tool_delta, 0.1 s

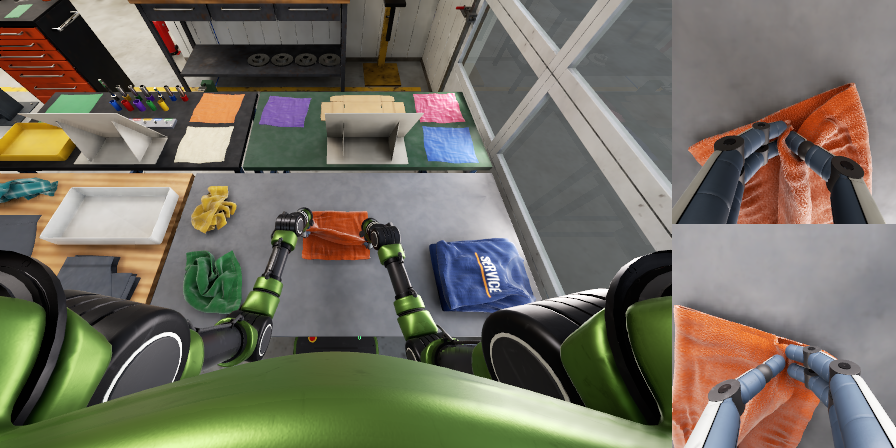R 130 897 399, 0 99 10, 37 10 -92, 0, tips 0 -7 145, 12 10 146, -12 10 147. L -126 903 448, 0 99 11, 38 -10 92, 0, tips 0 9 144, 12 -6 147, -12 -6 147. Base. Head 0 62. Camera 1747, 0 88 47, 100 0 0

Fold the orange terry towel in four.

R498506508498499500499t500527485i500480491m500479490 L498496504502499500500t500476486i500520490m500520490 B500500500 E501500
